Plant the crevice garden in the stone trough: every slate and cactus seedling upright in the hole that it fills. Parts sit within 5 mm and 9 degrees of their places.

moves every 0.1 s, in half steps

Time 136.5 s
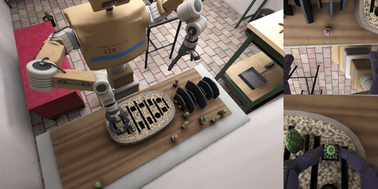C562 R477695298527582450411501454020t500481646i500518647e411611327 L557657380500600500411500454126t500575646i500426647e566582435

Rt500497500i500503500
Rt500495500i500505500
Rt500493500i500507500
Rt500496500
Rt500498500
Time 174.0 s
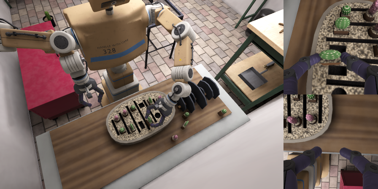C562 R446661323511597478411500454031t500476646i500524647e384584346 L512683307445576466447500585032t500524646i500476646e551619394

L439512495498520501500
L461518500498512501500
L482516502
L495506503
hold
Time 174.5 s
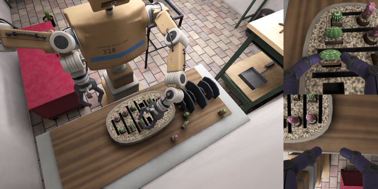C562 R446661323511597478411500454031t500476646i500524647e384584346 L504687306442576470454500589032t500524646i500476646e543624390

hold
hold
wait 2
L504496507
hold
hold
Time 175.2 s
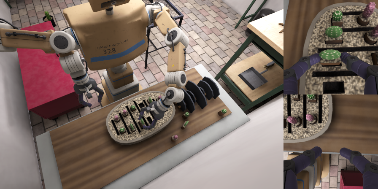C562 R446661323511597478411500454031t500476646i500524647e384584346 L504687306442576470454500589032t500524646i500476646e544624390

hold
L499500506501500502500
L499502506
L499506506501500502500
L499512506
L501520504
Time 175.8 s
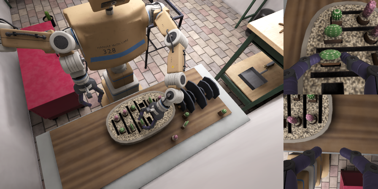C562 R446661323511597478411500454031t500476646i500524647e384584345 L504689306441575471454499589032t500524646i500476646e543626390

L501524504
L501524504
L501518504
L502510506
hold
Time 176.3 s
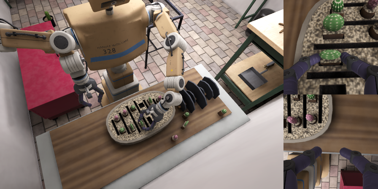C562 R446661323511597478411500454031t500476646i500524647e384584346 L504695306441575471454499589032t500524646i500476646e543630389

hold
hold
L501496504t500498500i500502500
Lt500499500i500501500
Lt500502500i500498500
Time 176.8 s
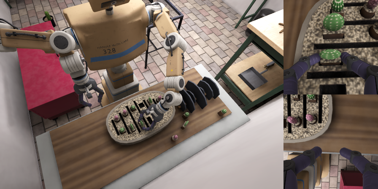C562 R446661323511597478411500454031t500476646i500524647e384584346 L504695306441575471454499589033t500524646i500475646e543630389

Lt500504500i500496500
Lt500505500i500495500
Lt500505500
Li500498500
hold
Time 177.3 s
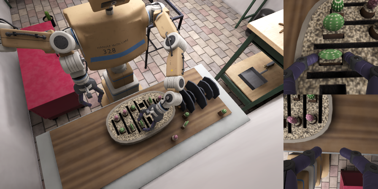C562 R446661323511597478411500454031t500476646i500524647e384584346 L504695306441575471454499589044t500531646i500470646e543630389

L501482504
L501456504
L505434504500496500500i500499500
L514422503500486500500
L526430499500476500500
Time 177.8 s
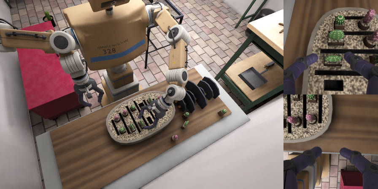C562 R446661323511597478411500454031t500476646i500524647e384584346 L506681306444575466448499585045t500531646i500470646e545621391

L538454496500470500500
L544474490498466501500
L545492489500466500500
L545502489500464500500
L542508491500464500500
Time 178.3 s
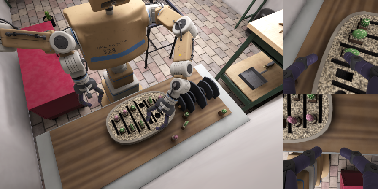C562 R446661323511597478411500454031t500476646i500524647e384584345 L517677302455575452426499567045t500531646i500469646e551614395

L539510493499464498500
L538510492499464498500
L538512492500466500500
L539514490500464500500
L539512490499464498500
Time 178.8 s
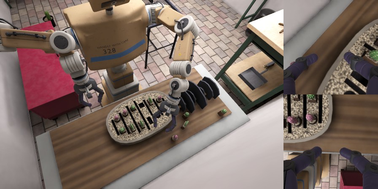C562 R446661323511597478411500454031t500476646i500524647e384584346 L529681298476575439407499536045t500531646i500469646e554613396

L539512490499464498500
L541512489500464500500
L543512488500464500500
L546514486499464498500
L548516485499466498500
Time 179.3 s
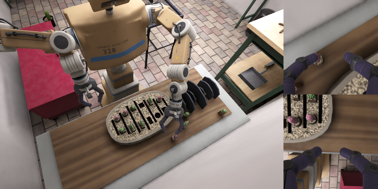C562 R446661323511597478411500454031t500476646i500524647e384584345 L542686293498575434400499503045t500531646i500469646e551616394

L546514486499472498500
L538512492500482500500
L525506498500492500500
L511500502
hold
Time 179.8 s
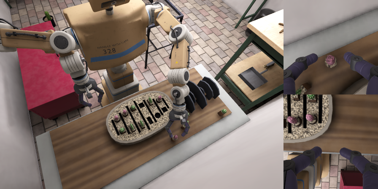C562 R446661323511597478411500454031t500476646i500524647e384584346 L549688291505575435400500492045t500531646i500469646e548621392

hold
L499498503
L499502503t500499499
L502520503t500496499i500505499
L502542503500498500500t500498500i500503500
L501554502t500497500i500504500
